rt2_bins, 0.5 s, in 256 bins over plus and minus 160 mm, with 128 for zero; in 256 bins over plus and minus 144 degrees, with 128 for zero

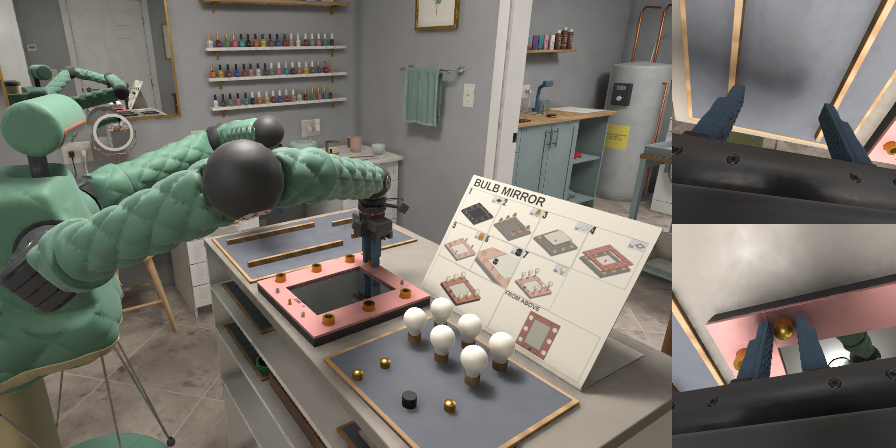R 792 -264 41, 0 0 -100, 18 -98 0, 25. L 610 8 132, 0 0 -100, 18 -98 0, 78. Base. Camera 308 -1269 552, 34 87 -35, 93 -37 -2

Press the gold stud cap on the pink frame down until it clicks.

0 127 128 133 128 128 128 199 128 128 128 128 128 128 75 128 128 128
